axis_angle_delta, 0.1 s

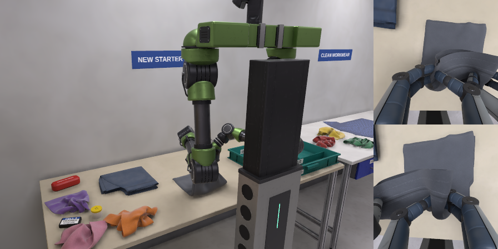R 375 -52 145, 28 9 -96, 3 -100 -8, 1, tips 0 -8 141, 12 9 144, -12 10 144. L 379 50 170, 28 -7 -96, -2 -100 6, 0, tips 0 6 140, 12 -10 144, -12 -10 144. Base. Camera -805 817 815, 82 -50 -28, -52 -86 0

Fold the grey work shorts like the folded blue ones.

right position: 2.6 0.4 0.3; rotation: -0.05 -1.00 0.00 1.1; gripper: 0.0; thumb: 0.0 2.3 -1.4; index: 0.0 -2.0 -1.0; middle: 0.0 -2.1 -1.0
left position: 3.1 0.4 0.2; rotation: -0.05 -1.00 0.00 1.1; thumb: 0.0 -2.0 -1.2; index: 0.0 2.0 -0.9; middle: 0.0 1.9 -1.0
base: 0.0 0.0 0.0
